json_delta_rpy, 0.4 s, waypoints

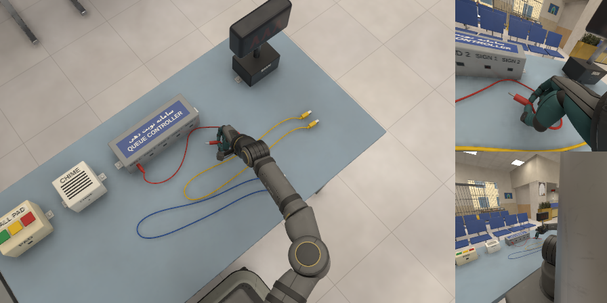R 553 -330 28, 26 37 -89, 83 -56 0, 0, tips 15 28 90, 16 46 92, 5 37 55. Base. Camera 180 -60 1183, 27 -22 -94, -64 -77 0

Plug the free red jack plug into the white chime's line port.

{"arm": {"position": {"x": -1.3, "y": -1.5, "z": 16.0}, "rotation": {"roll": 0.0, "pitch": 0.0, "yaw": 0.7}, "thumb": {"thumb_x": 0.1, "thumb_y": 2.3, "thumb_z": -1.1}, "index": {"index_x": 0.0, "index_y": -2.0, "index_z": -1.0}, "middle": {"middle_x": -0.1, "middle_y": -0.1, "middle_z": 0.7}}, "base": {"forward": 0.0, "left": 0.2, "turn_left": 0.0}}
